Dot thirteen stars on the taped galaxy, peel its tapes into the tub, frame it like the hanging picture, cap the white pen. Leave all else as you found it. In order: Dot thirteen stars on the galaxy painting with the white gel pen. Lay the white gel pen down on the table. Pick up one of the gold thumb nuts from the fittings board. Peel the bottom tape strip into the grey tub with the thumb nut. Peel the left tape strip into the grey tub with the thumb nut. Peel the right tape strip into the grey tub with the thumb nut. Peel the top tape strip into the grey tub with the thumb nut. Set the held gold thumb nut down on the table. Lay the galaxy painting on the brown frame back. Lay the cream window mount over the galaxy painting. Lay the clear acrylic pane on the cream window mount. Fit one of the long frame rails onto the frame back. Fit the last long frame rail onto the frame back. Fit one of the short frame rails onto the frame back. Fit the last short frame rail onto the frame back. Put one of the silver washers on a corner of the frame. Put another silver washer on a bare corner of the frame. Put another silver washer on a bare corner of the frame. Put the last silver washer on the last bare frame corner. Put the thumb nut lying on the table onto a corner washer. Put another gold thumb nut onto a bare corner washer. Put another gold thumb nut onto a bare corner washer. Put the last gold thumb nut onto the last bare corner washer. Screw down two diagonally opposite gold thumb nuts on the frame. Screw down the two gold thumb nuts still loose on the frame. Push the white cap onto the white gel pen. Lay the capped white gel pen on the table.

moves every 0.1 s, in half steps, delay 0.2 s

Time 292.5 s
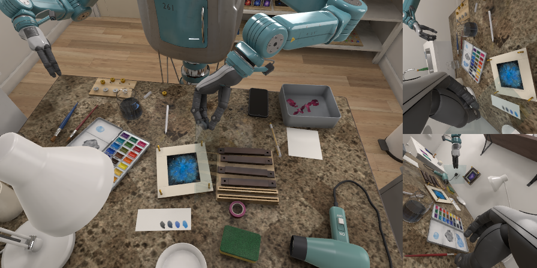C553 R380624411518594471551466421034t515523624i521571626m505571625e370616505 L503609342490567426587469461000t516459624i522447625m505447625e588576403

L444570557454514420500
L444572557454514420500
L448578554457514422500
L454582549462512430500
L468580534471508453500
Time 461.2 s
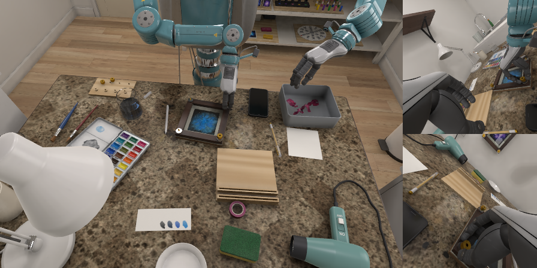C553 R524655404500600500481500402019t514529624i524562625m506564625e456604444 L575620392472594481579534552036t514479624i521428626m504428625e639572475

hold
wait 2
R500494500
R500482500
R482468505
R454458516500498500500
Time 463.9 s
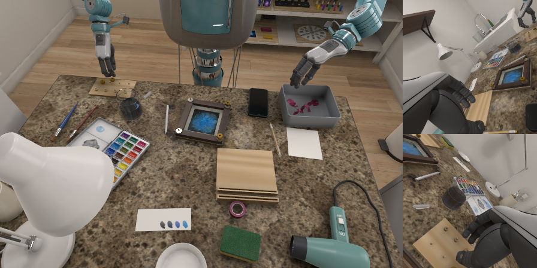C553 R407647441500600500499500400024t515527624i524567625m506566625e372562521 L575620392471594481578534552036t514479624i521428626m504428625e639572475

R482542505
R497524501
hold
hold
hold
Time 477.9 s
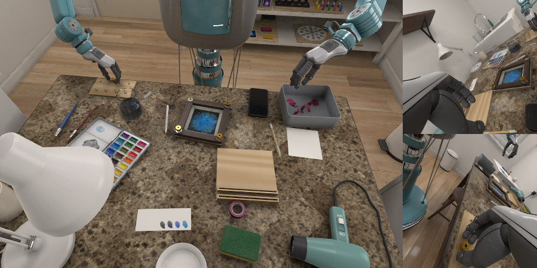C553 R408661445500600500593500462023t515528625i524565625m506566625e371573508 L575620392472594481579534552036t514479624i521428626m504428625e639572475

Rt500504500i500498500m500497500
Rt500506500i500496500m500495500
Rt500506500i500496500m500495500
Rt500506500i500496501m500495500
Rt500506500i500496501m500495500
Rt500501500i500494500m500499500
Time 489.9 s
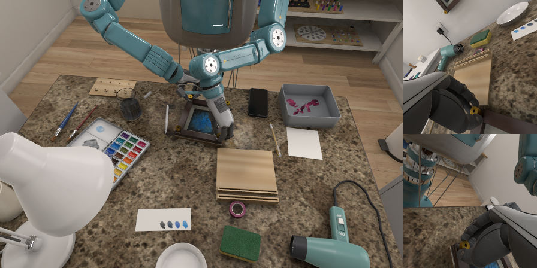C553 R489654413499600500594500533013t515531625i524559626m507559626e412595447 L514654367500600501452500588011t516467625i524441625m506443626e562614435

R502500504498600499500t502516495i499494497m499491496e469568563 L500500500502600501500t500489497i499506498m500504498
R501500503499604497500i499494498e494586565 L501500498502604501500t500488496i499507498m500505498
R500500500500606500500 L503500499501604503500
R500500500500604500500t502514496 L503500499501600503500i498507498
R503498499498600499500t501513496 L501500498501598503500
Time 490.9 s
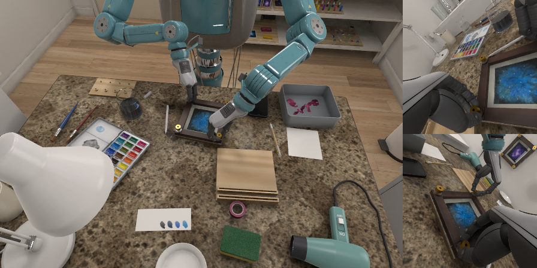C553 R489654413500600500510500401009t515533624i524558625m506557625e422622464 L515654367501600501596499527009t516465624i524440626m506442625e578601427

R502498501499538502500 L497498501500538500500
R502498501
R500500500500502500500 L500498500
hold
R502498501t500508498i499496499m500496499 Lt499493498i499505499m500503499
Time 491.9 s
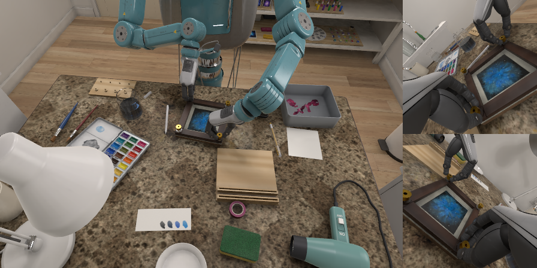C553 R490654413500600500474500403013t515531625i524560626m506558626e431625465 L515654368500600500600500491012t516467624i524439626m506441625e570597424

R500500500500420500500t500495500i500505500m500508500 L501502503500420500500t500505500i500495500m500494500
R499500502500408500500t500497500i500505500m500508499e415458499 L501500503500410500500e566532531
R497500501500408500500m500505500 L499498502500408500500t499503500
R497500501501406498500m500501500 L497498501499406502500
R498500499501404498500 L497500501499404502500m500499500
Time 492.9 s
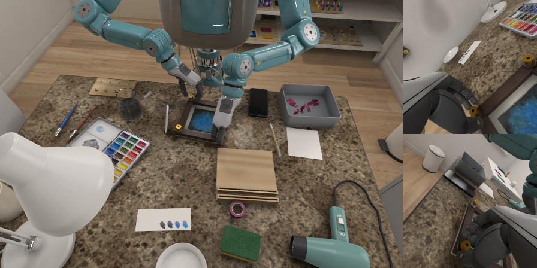C553 R489654413499600500597501474024t515527625i524566626m506566625e406602456 L514654368500600500510500599024t515472624i524434626m506434625e578611434

R501500498500396500500 L501500498501396498500
R503498499500400500500 L500500500499400497500
R502498501501434498500 L499500502499434497500
hold
hold
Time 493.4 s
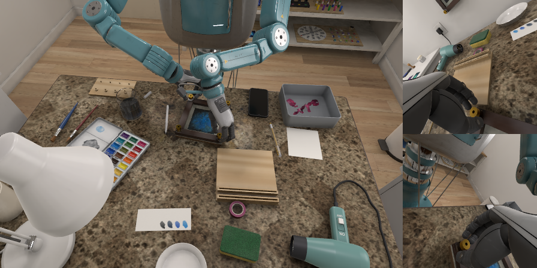C553 R490654413500600500586500551024t515527625i524566626m506566625e418599446 L514654368499600500436500577024t515472624i524434626m506434625e557611434

hold
R501500498
hold
hold
L498500499
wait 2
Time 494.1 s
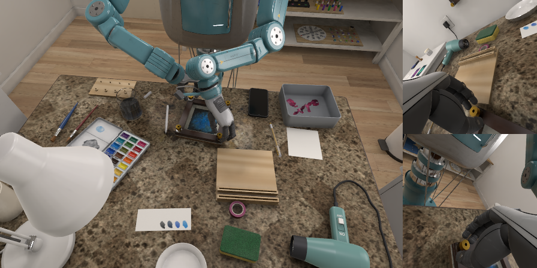C553 R490654413500600500584500555024t515527625i524566626m506566625e421598445 L514654368500600500432500574024t515472624i524434626m506434625e553610434

hold
R499500502500502500500t500506500i500494500m500495500 L499500502500502500500t500495500i500507499m500505500
R499500502500504500500 L501500503500504500500
R500500500500506500500t500506500i500494500m500495500 L502500501500504500500t500495500i500506500m500505500
R500500500500506500500t500506500i500494500m500495500 L501500498500506500500t500495500i500505500m500505500e510496495
R500500500500508500500t500503500m500495500 L500500500500508500500t500496500i500499500m500505500
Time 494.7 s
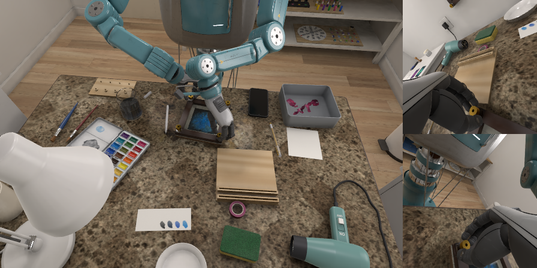C553 R489654413500600501585500552014t515532625i524561626m506562626e420598445 L514654368500600500434500575014t515468624i524440625m506438625e554611434

R502500501500518500500t500500499i500499499m500494499 L500500500500518500500t500499500i500501500m500501500
R500502500499550502500t500506498i499496499m500498499 L500502500502550501500t500494498i499504499m500502499
R498502499499586502500t501512496i499494498m500497498e436502537 L500502500502586501500t501490496i499506498m500504497
R497500501500604500500t502516495i498492497m500496497 L500500500502604501500t500492497
R499500502499606497500t502516495i498491497m500494497e455540559 L500500500502606501500t500491497
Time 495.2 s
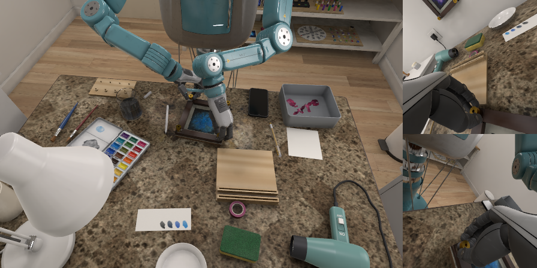C553 R490654413499600500596501528011t515533625i524559626m506558626e416599448 L514654368500600500456500590010t515466625i524442626m506440626e560611433

R500500500499604497500e480564563 L500500500499606502500t500490497
R500500500500604500500 L500500500501604503500t501488496i499505498m499505498
R501500498500600500500 L501500498501598503500t501487496i499506498
R501500498498598499500 L500500496501594503500t501488496
R499500497498594499500 L499500497500592500500e507458474
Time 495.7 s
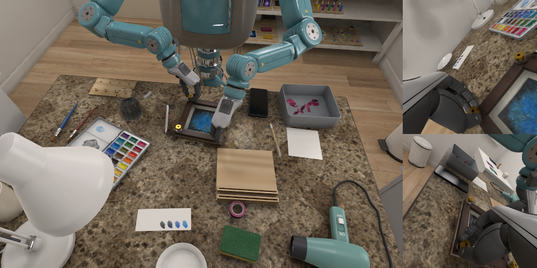C553 R489654414499600501579501438009t515535624i524558626m507559625e406609461 L514654368501600501548499588009t515465624i524442625m506441625e582609434

R499500497500592500500 L501498498500592500500
R499500497500590500500 L502500497502590501500
R500500500501586503500 L499500497502586501500
R500500500501582503500e581526496 L498498499500582500500
R500500500502562501500e560510489 L497498501499562502500
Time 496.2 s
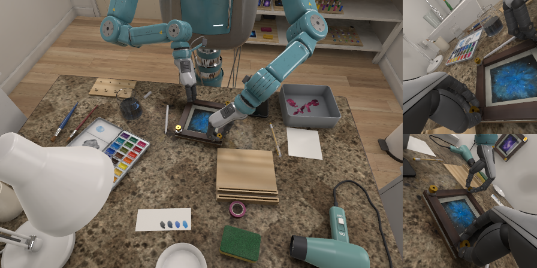C553 R489654413501600500507500400009t515535624i524558626m507559625e419622466 L515654367501600501597499524008t516465624i524442625m506441625e582600428

R501500503500532500500 L499498502502532501500
L499498502
Rt503514496
hold
hold
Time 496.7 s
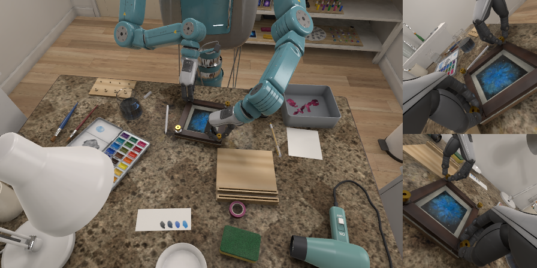C553 R489654413501600500471500404009t515535624i524558626m507559625e431626465 L514654367500600501599500488008t516465624i525442625m506441625e567595423

hold
R502500501 L499496502
hold
hold
hold
R503500499502498501500t501507498i499496499m499497499 L497498501500498500500t500494498i499503499m500503499
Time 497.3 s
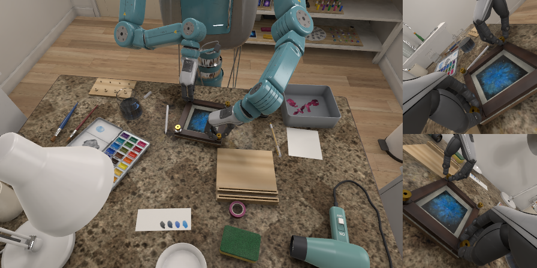C553 R489654413500600500471500404009t515535625i524558626m507559625e431626465 L514654367500600501599500488008t516465624i524442625m506441625e568595423

R503500499500494500500t501500500i500499500m500499500 L497498501500496500500t501500500i500500501m500501500
R503500499500492500500t500499500i500501500m500501500 L497498501500494500500t500501500i500499500m500499500
R500500500500488500500t500499500i500502500m501502500 L499498502500486500500t500501500i500498500m500498500
R500500500500458500500t500498500i500503500m500503500 L500500500498458499500t500501500i500497500m500497500
R500500500500428500500t500498500i500503500m500503500e425472499 L503502499498428499500t500501500i500496500m500497500
R500500500500412500500t500493499i500507499m500507499 L501502503500414500500t500504500i500494500m500496500
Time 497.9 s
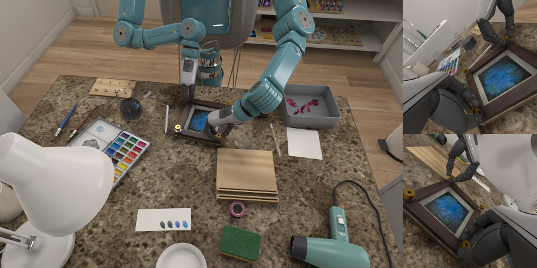C553 R490654413500600500480500402013t515533625i525560626m507561626e427624465 L514653367501600501600499498013t515468624i524441625m506439625e574597425

R497500501500410500500t500495499i499505499 L498500503501410503500t500504500
R497500501501410498500t500497500m500503500 L497500501499408502500m501497500e531524522
R498498499501408498500 L499500502500406500500t500502500
R498498499501406498500 L500500500500404500500
R498500499501404498500 L498498499500404500500i499500500
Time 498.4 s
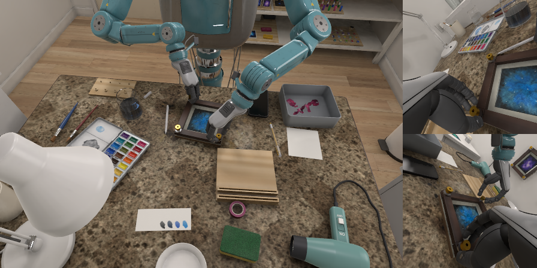C553 R490655414499600500549501413025t515527624i524566625m507567625e411616464 L514654367501600500578499563022t515472624i524434625m506435625e586602430

R499500497501402498500e491438456 L498498499500402500500
R499500497500402500500 L499500497498400499500
R500498496500402500500 L499502497498400499500
R499500497501398498500 L500502500499398497500
R501498498501394498500 L500500500501394498500
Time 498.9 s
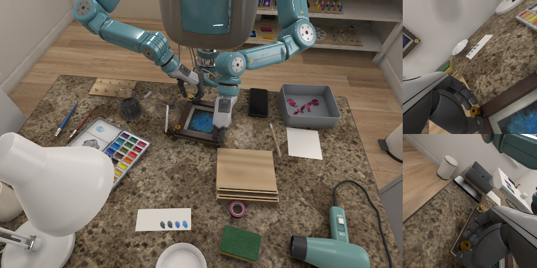C553 R489655413499600500600501491025t515527625i524567625m507567625e409600452 L514654367500600500492500600024t515472624i524434625m507434625e571610433

R502498501501414498500 L499500502501414498500e408480495
R502498501500456500500 L498500503499456497500
hold
hold
R500500500500500500500
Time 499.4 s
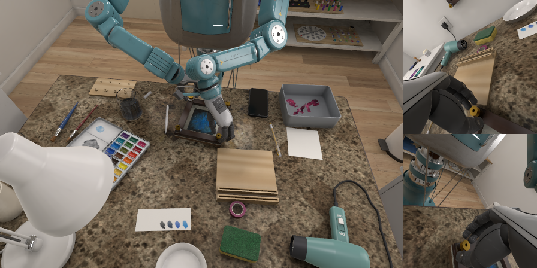C553 R490654413500600500584499554025t515527625i524567625m507567625e421598445 L513654367500600500432500574024t515473624i523434625m507434625e554608432

hold
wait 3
L501502498
hold
hold
hold
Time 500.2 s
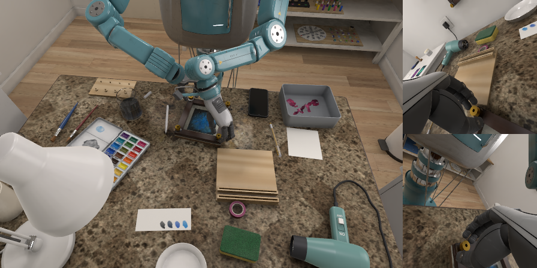C553 R490654413500600500584500555025t515527625i524567625m507567625e421598445 L513654367500600500432500574024t515473624i523434625m507434625e554608432

R500500500500502500500t500507500i500496500m500495500 L500500500500502500500t500495500i500505500m500504500
R500500500500504500500 L500500500500504500500
R500500500500506500500t500506500i500495500m500495500 L500502500502506501500i500505500m500504500
R500500500500506500500t500501500i500495500m500495500 L500500500502506501500t500496500i500505500m500504500
R502500501500508500500i500495500m500495500 L500500500500508500500i500505500m500504500
R502500501500518500500i500495500m500495500 L500500500500516500500t500496500i500501500m500505500
R500500500500552500500i500495500m500499500 L500500500500550500500t500498499i500502499m500501499
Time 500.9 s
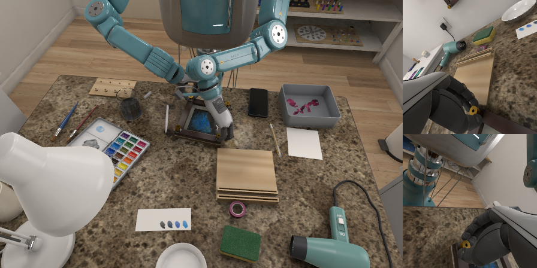C553 R490654413500600500586500551013t515532625i524560625m507560625e420599446 L513654367500600501436500576013t515467624i524440626m507439625e555609432

R498502499499586502500t501507498i500499499m500498499 L500500500500586500500t500493497i499505498m500502498
R497502501500602500500t502512497i499497499m499496498 L502500501500604500500t500491497m500503498e604502501
R499502502499606497500t502516495i498495497m499493496e455538559 L502500501502606501500t500490497i499506498m499504498
R499500502498606499500i498493497e479560562 L502500501501606503500t500490497m499505498
R499500502500604500500m500492497 L502500501501604503500t500489497i499507498
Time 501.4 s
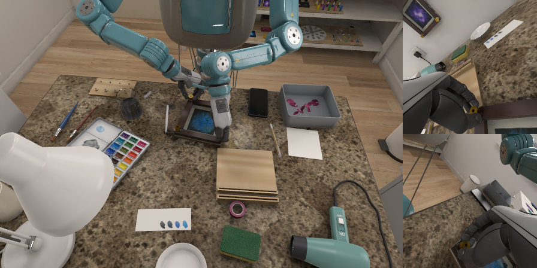C553 R490654413499600500599501490010t515534624i524559626m506558626e407603456 L514654367501600500494500600010t516465624i524441626m507440625e575609432

R500500500500600500500t502514496i499493498 L503500499501598503500m500505498
R501500498498596499500 L504500498502594501500
R500500500498594499500 L504500498502592501500i498507497e507462478
R500500500500592500500 L504500498502590501500
R501500498499590502500 L502500497502588501500
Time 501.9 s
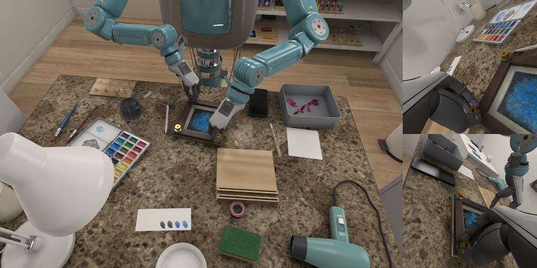C553 R490655413500600501560500420009t515534624i524558625m507558625e410615464 L514654368501600500569499572009t515464624i524442626m506440625e586604431

R500500500499586502500 L502500497502584501500
R500500500501582503500e581526496 L502498497499582502500
R500500500502564501500e560510489 L501498498499564502500
R500500500500532500500 L500498500500532500500
hold
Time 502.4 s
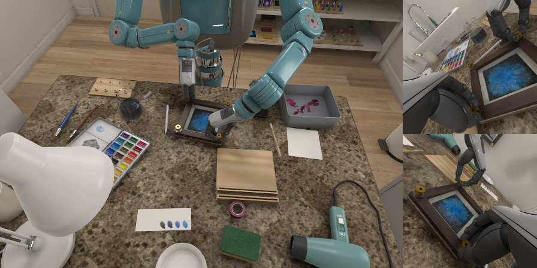C553 R490654413500600500479500402009t515534625i524558625m507558626e431626465 L514654367500600500600500496009t515465624i524441625m506440624e570595424

hold
L498498499500500500500
hold
R502500501t500507498i499496499m500497498 Lt500494498i499504499m500503499
R503500502500496500500t500499500i500499500m500499500 L499498502500496500500t500499500i500501500m500500501
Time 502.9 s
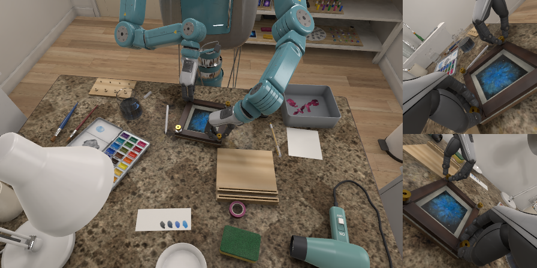C553 R490655413501600500471500404009t515534625i524558625m507558626e431626465 L514654367500600501599500488009t515465624i524441625m506440625e568594423

R503500502500494500500i500501500m500501500 L499498502500494500500t500501500i500499500m500499500
R502500501500492500500t500499500i500502500m500501500 L502500501500492500500t500501500i500498500m500498500
R502500501500474500500t500498500i500502500m500502500 L503502499500474500500t500502499i500497499m500498499
R500500500500442500500t500497500i500503500m500503500 L502502501498442499500t500502500i500497500m500497500
R500500500500420500500t500494500i500506500m500508500e421466497 L501500503500420500500t500505500i500494500m500496500
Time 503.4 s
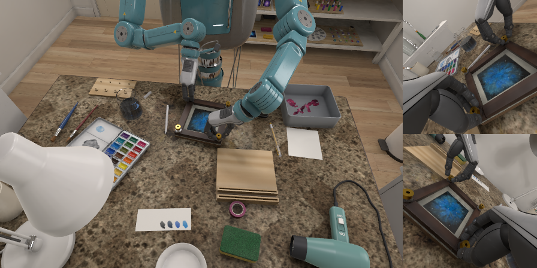C553 R490654413500600500475500403012t516532625i525560626m507559626e431626465 L514654367500600500600500491013t515467624i524440625m506439625e570595424

R500500500500412500500t500496500m500508499 L499500502500414500500i500494500
R498500499500412500500i499503500m500505500 L497500501500412500500t500504500i500496500
R498500499500412500500m500501500 L498500503501410503500i500499500
R498498499501412498500m500499500 L499500502501410503500i500501500e502528518
R498498499501408498500 L498500499500408500500
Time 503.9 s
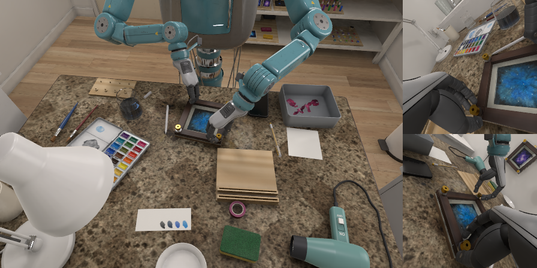C553 R490655413499600500548500412025t515527625i524566626m507568625e411615464 L514654367501600500579499561024t515472624i524432625m506434625e587601430

R497500498501404498500 L498500499498404499500
R498500496500404500500 L498500499498402499500
R500498496500404500500 L501500498500400500500
R501498498501402498500 L501500498501400498500
R501500498501406498500 L500500500499406497500e409500493
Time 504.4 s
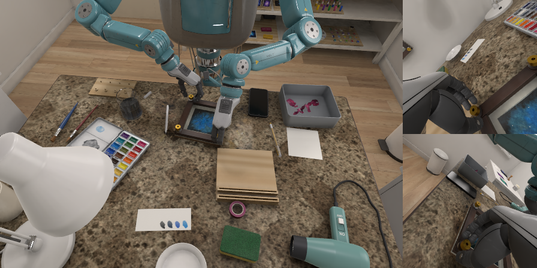C553 R490655413499600500598501478024t515527625i524566626m507567625e408602455 L514654368500600500506500600024t515473624i524434625m506434625e575609432

R503498499501438498500 L499500502499438497500
R502498501500474500500 L499500502501474498500
hold
hold
hold
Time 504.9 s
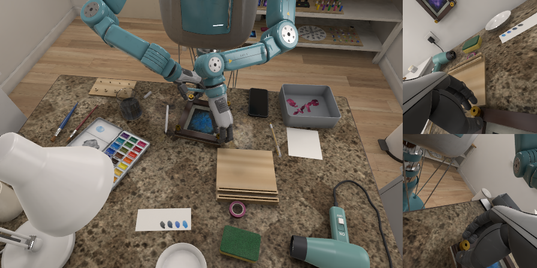C553 R490654413500600500595500533024t515527625i524566626m507567625e415600448 L514654367500600500452500588024t515473624i524434625m506434625e563609431

hold
R502500501500502500500t500506500i500494500m500495500 L498500499500502500500t500496500i500504500m500504500
R502500501500506500500 L497500498500504500500
R500502500500506500500t500506500i500494500m500495500 L498500499500506500500i500504500m500504500
R500500500500506500500t500501500i500494500m500495500 L500500500500506500500t500497500i500504500m500504500
R500500500500508500500i500494500m500495500 L500502500500508500500t500497500i500504500m500504500
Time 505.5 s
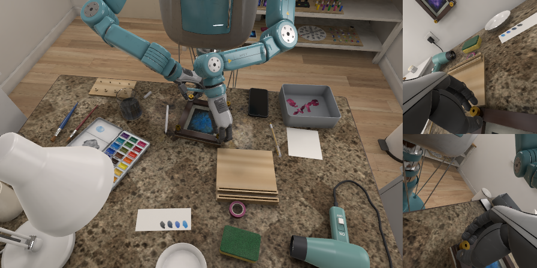C553 R490654413500600500595500530016t515531625i524561626m507563625e415600449 L513654367500600501454500589017t515469624i524437625m506437625e563609431

R499500502500516500500i500499499m500495500 L500500500500518500500i500504500m500505500
R497502501500546500500t500501499m500494500 L500500500500546500500t500502500i500504500m500499500
R497502501500578500500t500508498i499495499m499498499 L502502501500576500500t500499500i499501500m500501500
R497500501500594500500t501513496i499492498m499496497 L502502501502592501500t501493498i499502499m500503498e585488501
R499500502500596500500t502517495i499490497m499493495 L502500501502596501500t501487497i499504498m500506498
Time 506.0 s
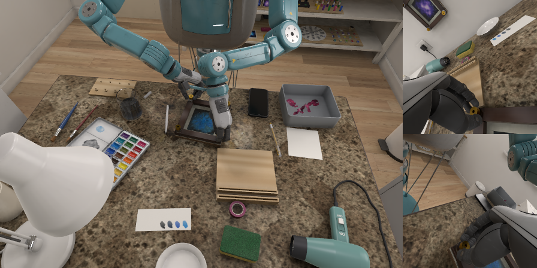C553 R490655413500600500600500506013t515531625i524558625m507558627e409602453 L514654367501600500478500597013t515469624i524442626m506440625e572609432

R500500500500596500500i498491497e492538538 L502498501501596503500t501487496i499506497m500506497
R500500500498596499500t504514496 L503498499501596503500i499507498
R500498500498594499500 L503498499501594503500m500506498
R500498500498592499500 L501498498501592503500
R501500498500592500500 L502498497499590502500t499489497e487470480
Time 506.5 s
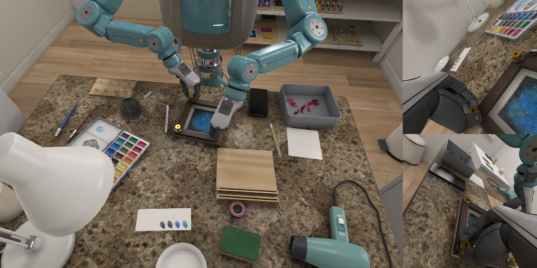C553 R490655413499600500575501434008t513534624i524556626m506557625e406608461 L514654368501600501553499585009t516465624i524441625m506442625e585604431

R501500498500590500500 L502498497499588502500
R500498500499586502500 L502498497500586500500
R500500500499582502500e578532493 L499498497500584500500
R499500502502570501500 L500498500500570500500
R501498503502538501500 L500498500500538500500
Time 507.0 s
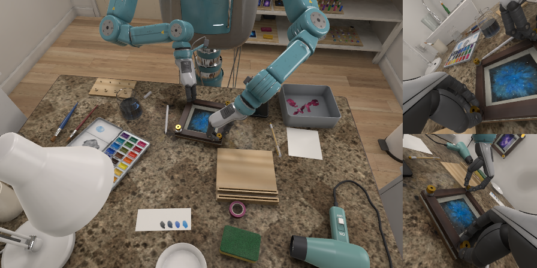C553 R490655413501600500495500400008t514534624i524556626m506557625e425623464 L514654367500600500599500512009t516465624i524441625m506442625e575596425

R501500503501512503500
Lt499491497
Rt505514496i498490496m500494498 Li499506498m500505498
R501500503500498500500t503508498i499494498m500496499 L500498500t499495499i499503499m500503499
R503498502500496500500t500501500i500499500m500499500 L499498502500498500500t500499500i500501500m500501500
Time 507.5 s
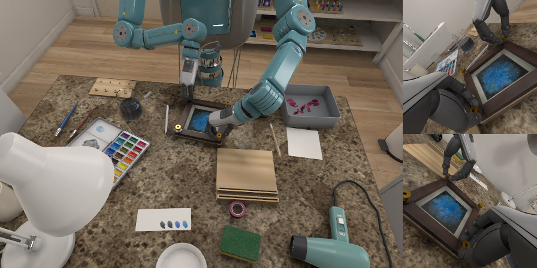C553 R490655413500600500471500404008t514534624i524556626m506557625e431625463 L514654367500600500599500488009t516465624i524441625m506442625e569594423

R503500502500494500500t499499500i499501500m500501499 L501498503500496500500t500501500i500499500m500499500
R502500501500492500500t500499500i499501500m500501499 L501500503500492500500i500498500m500498500
R500500500500480500500t500498499i499502499m500502499 L500500500500478500500t500501500i500498500
R500500500500448500500t500498500i500502500m500502500 L500500500501448498500t500502500i500497500m500498500
R500500500500420500500t500493499i500510499m500507500e421466501 L502500501501422498500t500506500i500494500m500494500
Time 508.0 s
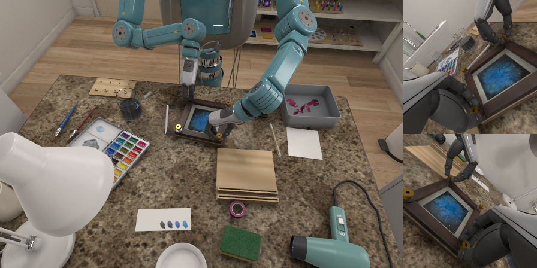C553 R490655413500600500476500403012t514532625i524558626m506559625e429624464 L514654367500600500600500493013t516467624i524440626m506440626e573596424

R499498502501412498500t501495500m500508500 L500500504500414500500
R497498501501414498500t501498500i500505499m500505500 L498500503501414503500t499503500
R498500499501414498500i500501500m500501500 L496500502501412503500
R499500497500412500500 L497502501500412500500
R499500497500410500500 L498500499500408500500i499500500
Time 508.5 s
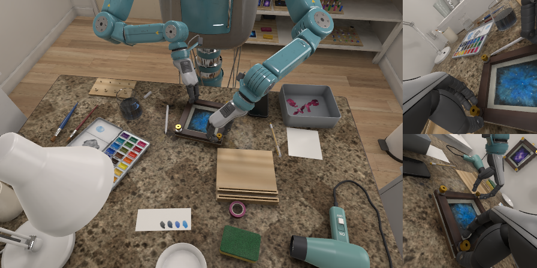C553 R490655414500600500538500408026t515526624i524567625m506567625e413616463 L514654368501600500585499552024t516473624i524434626m506434626e586599428

R498500499501406498500 L500500500500404500500
R498498499501404498500 L499498497498402499500
R499498497501402498500 L499500497498402499500
R500498496501402498500 L498500499498402499500
R502498497501404498500 L500500500499402497500
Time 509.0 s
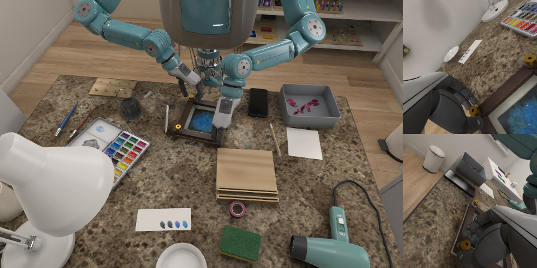C553 R489655414499600500597501475024t515527624i524567625m506566625e407601455 L514654368500600501509499600024t515473624i523433626m506434626e577606431

R503498499501430498500 L500500500499428497500
R502498501500468500500
L502500501500492500500
hold
hold
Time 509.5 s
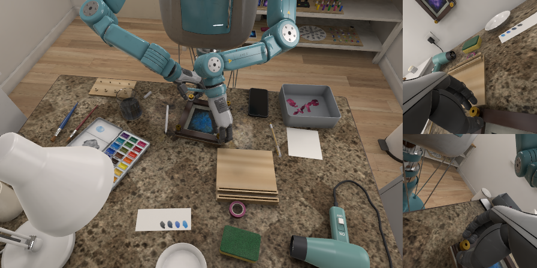C553 R490654413500600501595500532024t515527624i524567625m506566625e415599448 L514654368500600500453500588024t515473624i523433626m506434626e563608431

hold
hold
R502500501500502500500t500504500i500496500m500497500 L500500500501504498500t500496500i500505500m500505500
R502500501500504500500t500505500i500495500m500496500 Lt500495500i500506500m500506500
R502502501500506500500i500495500 L498500499500506500500t500495500i500506500m500506500
R499500502500506500500t500504500i500495500m500496500 L498500499500506500500t500495500i500506500m500506500
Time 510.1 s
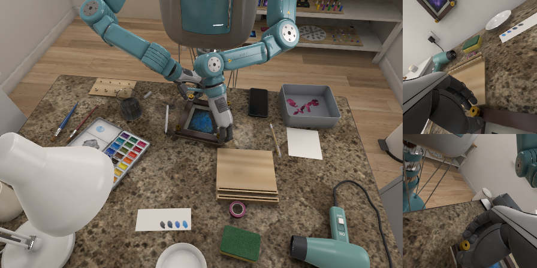C553 R490654413500600500595500531023t515528624i524566625m506566625e415599448 L514654368500600500453500588022t515472625i523434626m506435626e563608431

R499500502500508500500t500499500i500495500m500496500 L500500500500508500500t500495500i500506500m500502499
R500500500500516500500i500495500m500496500 L499500502500516500500t500500499
R500502500500546500500i500495500m500496501 L500502500502546501500t500495498i500503499m500505498
R498502499500578500500i499500500m500496500 L502502501502578501500t501490496i499505497m500507497e577494500
R497500501500592500500t501501500i499498499m500500499 L502500501501592503500
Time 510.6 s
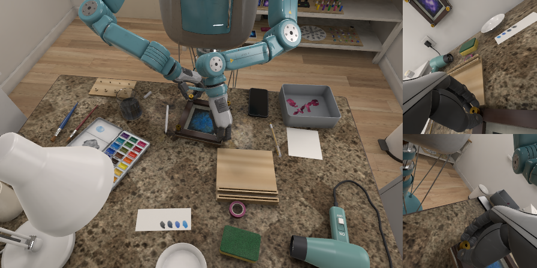C553 R490654413500600500598500520013t515530624i524558626m506559625e411600451 L514654368501600500464500593012t515467625i524441627m506439626e568608431

R499500502498594499500t501507498i499496498m500498498 L502500501499596502500t500488497i499505498
R500500500498596499500t501512497i499493498m499496498 L503500499499596502500t499487496m499506497
R500498500498596499500t501514496i499493498m499493497 L503498499502596501500t499486496i499506498m499507498
R499498497500594500500 L502500497502592501500
R499498497500590500500i498493498m500493497 L502500497501588503500m500507497e508462481
